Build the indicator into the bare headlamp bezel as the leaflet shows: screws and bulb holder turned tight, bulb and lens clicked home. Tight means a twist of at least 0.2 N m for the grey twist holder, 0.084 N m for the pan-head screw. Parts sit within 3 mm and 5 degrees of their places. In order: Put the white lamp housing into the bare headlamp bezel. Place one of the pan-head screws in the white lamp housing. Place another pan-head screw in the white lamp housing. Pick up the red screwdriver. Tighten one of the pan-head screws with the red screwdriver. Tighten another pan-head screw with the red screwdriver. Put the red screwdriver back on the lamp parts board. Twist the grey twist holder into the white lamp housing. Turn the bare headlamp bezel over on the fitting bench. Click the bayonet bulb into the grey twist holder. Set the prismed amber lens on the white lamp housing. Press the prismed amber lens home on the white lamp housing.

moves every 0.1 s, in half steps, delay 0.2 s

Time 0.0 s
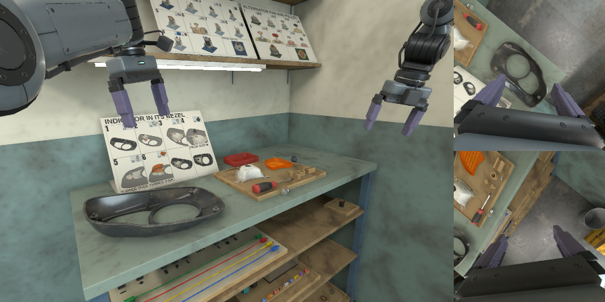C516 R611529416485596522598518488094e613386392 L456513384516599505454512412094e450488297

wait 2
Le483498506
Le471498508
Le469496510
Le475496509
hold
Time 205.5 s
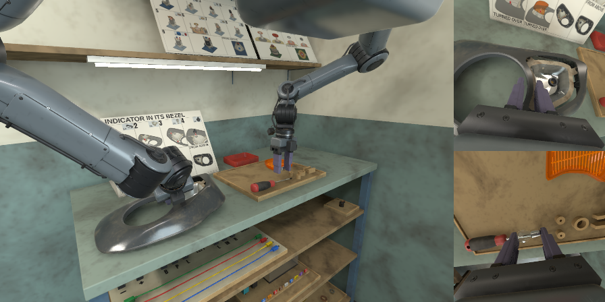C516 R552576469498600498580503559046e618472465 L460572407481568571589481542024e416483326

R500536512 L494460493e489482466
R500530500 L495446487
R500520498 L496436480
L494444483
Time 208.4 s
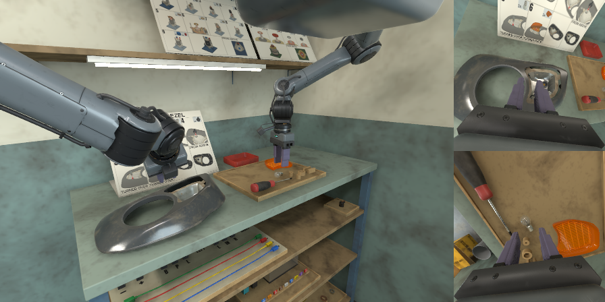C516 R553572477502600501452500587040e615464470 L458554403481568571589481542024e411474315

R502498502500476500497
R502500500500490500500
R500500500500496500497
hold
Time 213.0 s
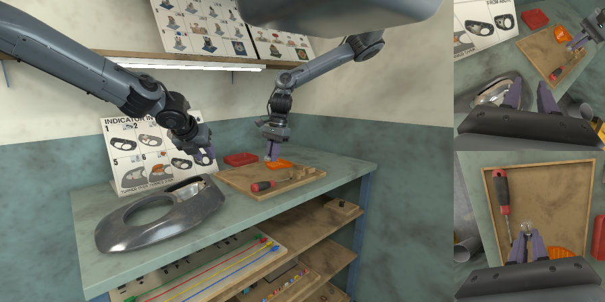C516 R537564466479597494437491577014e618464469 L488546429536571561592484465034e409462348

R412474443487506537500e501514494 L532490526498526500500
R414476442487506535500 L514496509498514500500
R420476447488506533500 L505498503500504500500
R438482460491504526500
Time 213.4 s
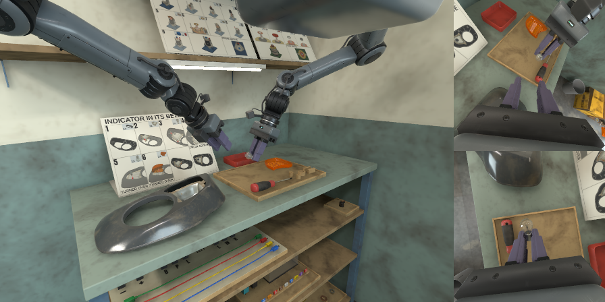C516 R515558452451586485445483582014e618467467 L498543438550573546579484440034e413458360

R464488475493504518500
R483494489
hold
hold
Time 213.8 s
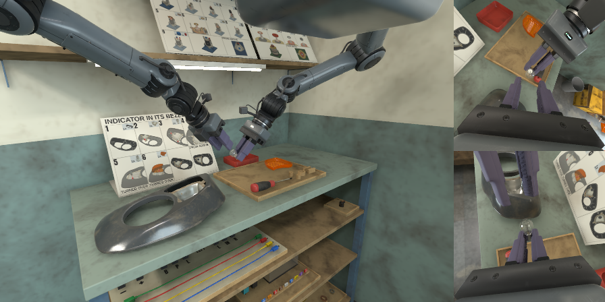C516 R506555446439577482450480584014e617471466 L498543438550573547579484440034e413458360

hold
hold
L506508507
L513518514
L518522517
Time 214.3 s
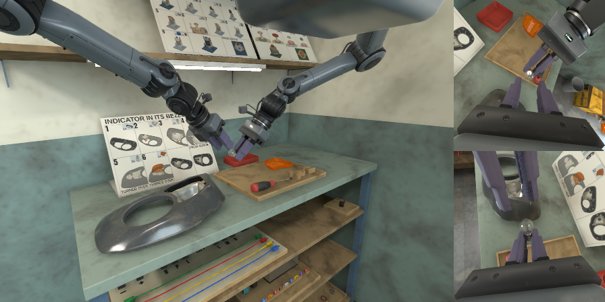C516 R506555446439577482450480584014e617471466 L498543438550573547579484440034e413459360

L518524519
L513520514
L510514510
L506512507
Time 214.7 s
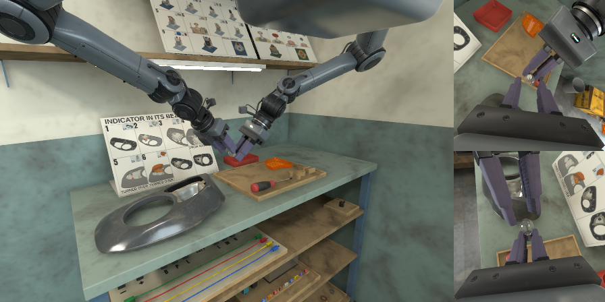C516 R506555446439577482450480584014e617471466 L502548441551573547579484440034e417463365

L507510505
L505506503
hold
hold
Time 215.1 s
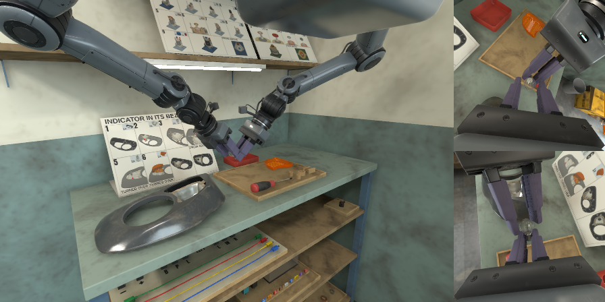C516 R506555446439577482450480584014e617471466 L504551443551573547579484440034e418464366

L500498500500500500494
hold
hold
hold
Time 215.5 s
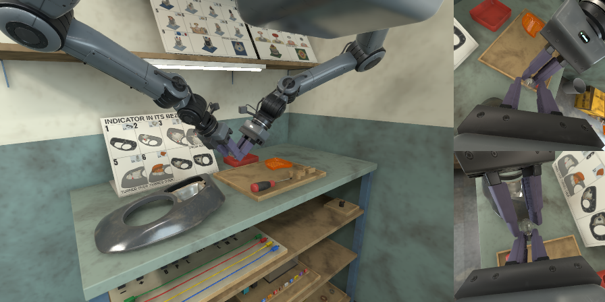C516 R506555446439577482450480584014e617471466 L504550443550573547579484440034e418464366

hold
L500500500500500500494
hold
L500500500500500500494
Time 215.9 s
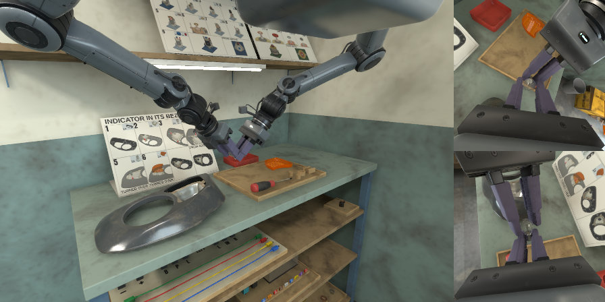C516 R506555446439577482450480584014e617471466 L504550443550573547579484440024e418464366

hold
hold
hold
hold
R500500500500500500514
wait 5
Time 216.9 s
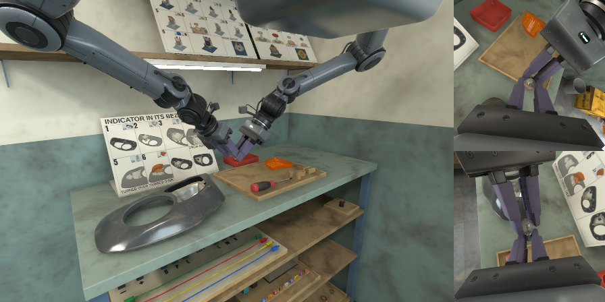C516 R506555446439577482450480584019e617471466 L504550443550573547579484440023e418464366

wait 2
R504494501
R513484503
R525474511498502500495
R537466521496506503500
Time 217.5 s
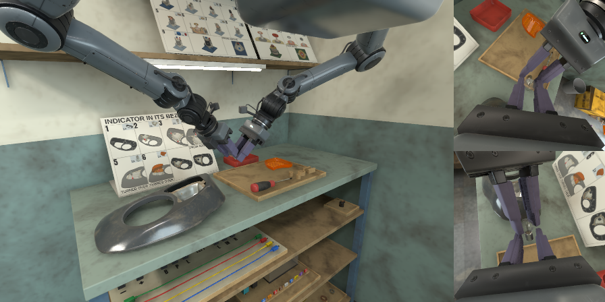C516 R507554446439577482450480584028e619470466 L504550443550573547579484440023e418464366

R549474537495518505500 L493502495498502502500
R555496558489536508500 L481504488493504508500
R558512572486546511500 L460506474487506515500e489464506
R561518577484550513495 L437506460481510524500e485448507
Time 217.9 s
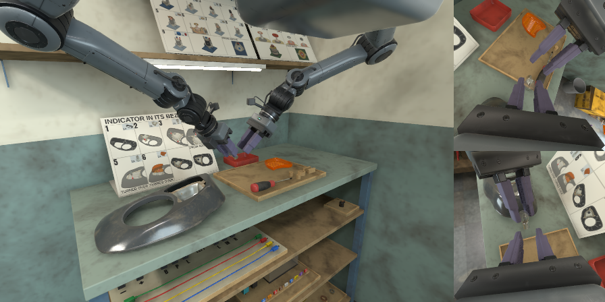C516 R515549452435575486460482590024e630463462 L503551442550574545578484440023e418463366

R561520579484552513500 L418508450477514529500e487444507
R563520579484552513500 L413510445474514532500e492442512
R563518579484550513500 L411512443472514532500
R566518580486550513500 L413514445472514532500
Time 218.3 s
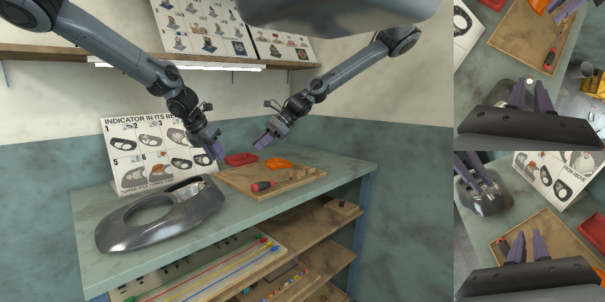C516 R529552469427568504498492600018e640459456 L488552433538587530576489435023e415451367

R566520580486550511500 L427522456477512527500
R563520579484550512500 L455536473485508517500
R566518580484552513500 L483548485492506510500
R567520578486552513500 L499552496
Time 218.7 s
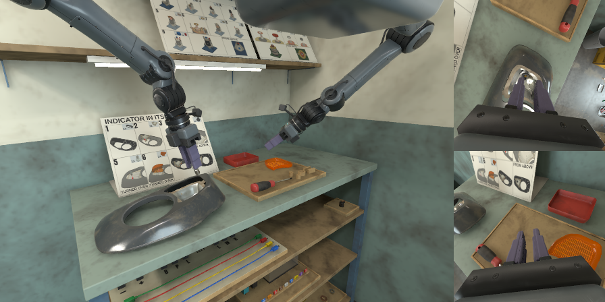C516 R543557487426563524535505593018e644458453 L471556422521597511571493430023e416446370

R567520578486552511500 L507546503498500502500
R567520578484552512500 L507538505
R565520576486548511500 L505524503
R561522569486546511500 L502510500
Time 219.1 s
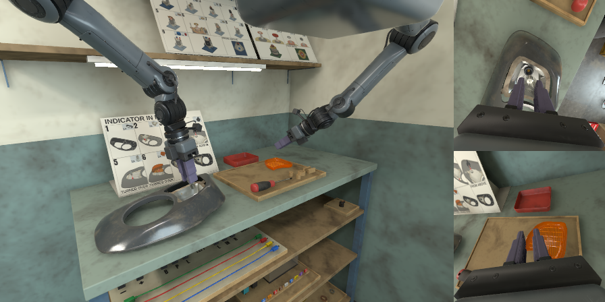C516 R557561505434561545567520571018e645460452 L471567422518598508570493429023e420453374

R545524550489534508500
R524528526495518503500
R508524509 L500500500
Re491506506
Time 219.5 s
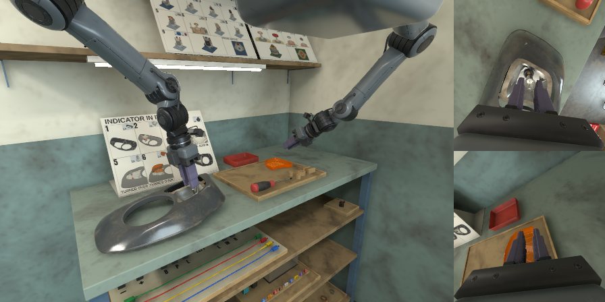C516 R569566518445561557583531547018e643463452 L472569422518598508571493429023e420454374

hold
hold
hold
hold
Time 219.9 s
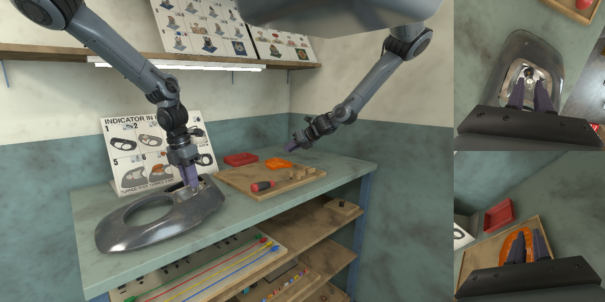C516 R569568519445561557583531546018e642464452 L472569422518598508571493429023e420453374

hold
hold
L500508502502500502500
L503516504503500505500
L505516503
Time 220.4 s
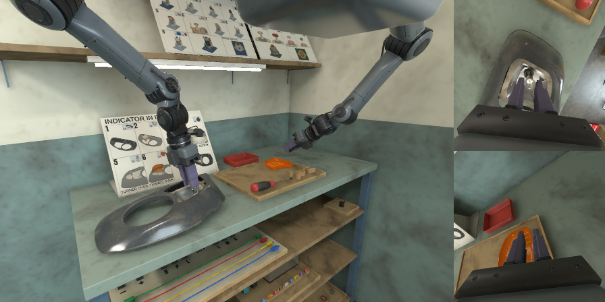C516 R569568518446561557583531546018e642464452 L472570422517598508571494429023e420454374

L505512503
L500510502502498502500
L500510500
L502508498500500500500
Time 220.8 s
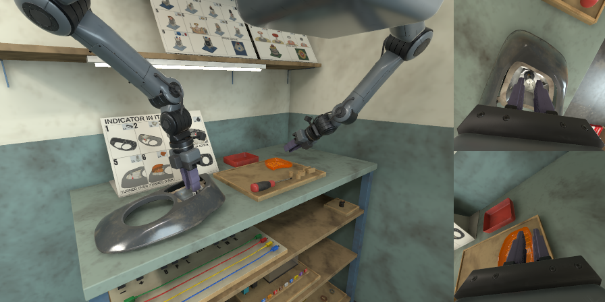C516 R569568518446561557583531546018e642464452 L472573423515598510571496430023e422456375

L500506500
hold
hold
hold
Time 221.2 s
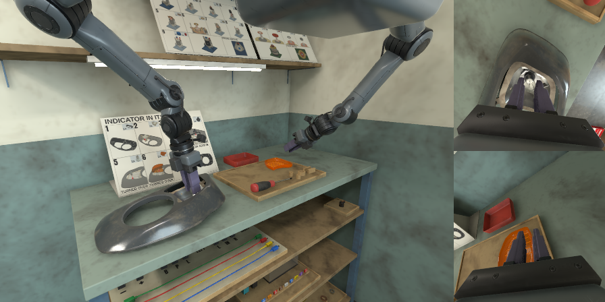C516 R569568518446561557583531546018e642464452 L472574422515598510571496430023e422457375

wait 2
L500502500500500500492
L502504502
L502506502
L502508502
L502508500
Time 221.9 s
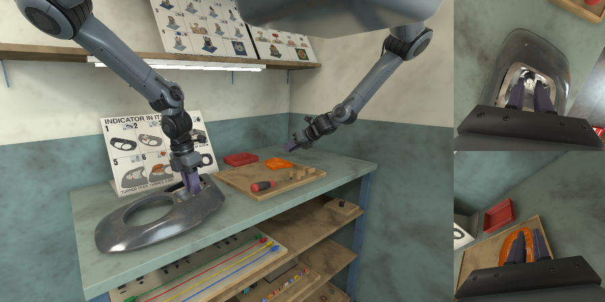C516 R569568518446561557583531546018e642464452 L473575423515598510571496430023e422458376

L502512500
L502516502
L502518502
L504518501
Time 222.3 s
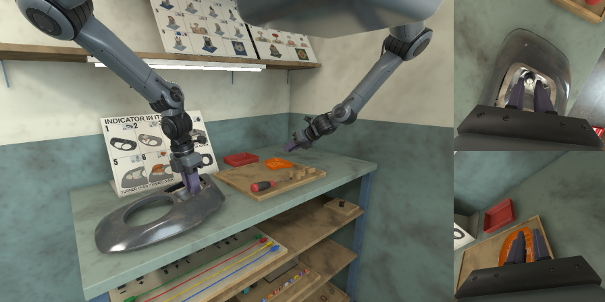C516 R569568518445561557583531546018e642464452 L473575423515598510571496430023e423458376

L504520499
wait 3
L504516497
L502510498
L501506496
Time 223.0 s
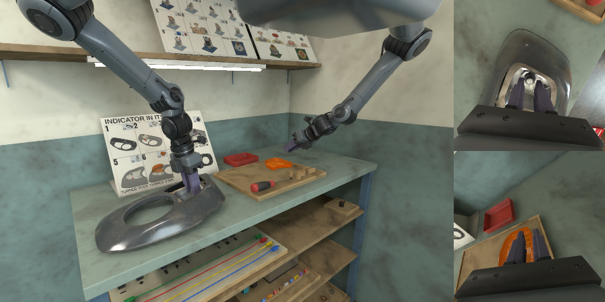C516 R569568518445561557583531546018e642464452 L473575423515598510571496430023e423458376

L501502496
hold
hold
L500502498
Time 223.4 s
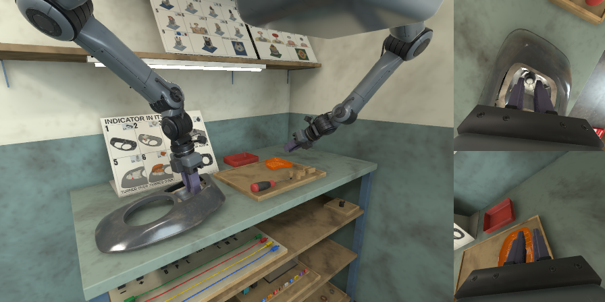C516 R569568519446561557583531546018e643464452 L473575423515598511571497430023e422458375

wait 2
L500498498
L500496498
L498494498
L498492500
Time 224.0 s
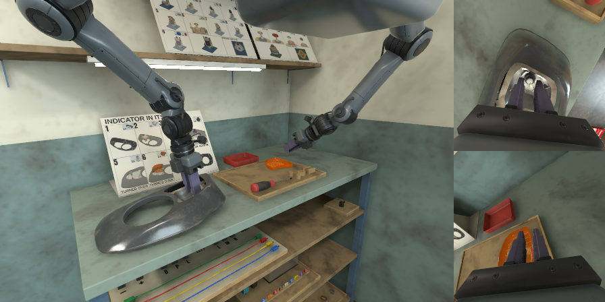C516 R569568518446561557583531546018e642464452 L473575422515598510571496430023e422458375

hold
hold
hold
hold
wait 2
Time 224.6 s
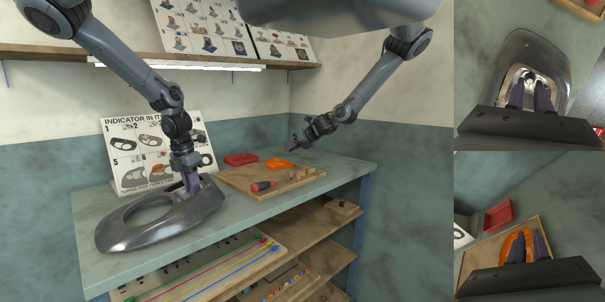C516 R569568518446561557583531546018e642464452 L473574422515598510571496430023e422457375

hold
hold
L500496502
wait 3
R496514499
R491528496500498500500
R487538495500496500500
